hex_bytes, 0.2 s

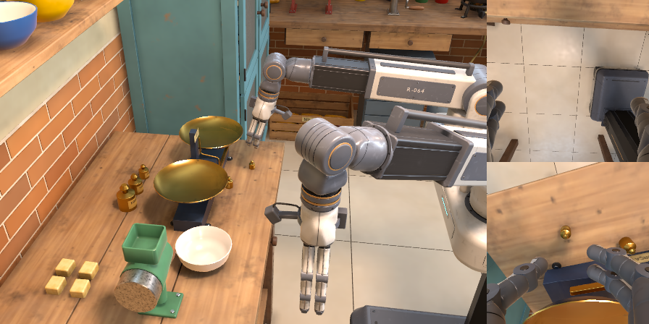R 30 778 1302, -21 98 7, -34 0 -94, 39, tips 0 -29 146, 12 27 147, -12 28 147. L 110 612 590, 0 100 0, 15 0 99, 126, tips 0 75 145, 12 -74 147, -12 -74 147. Camera 896, -1 55 83, 100 1 0

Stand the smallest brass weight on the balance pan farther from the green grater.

8297EF964800800800AE1800800800800800800800800800800800800800800800000800800800800800800800800800
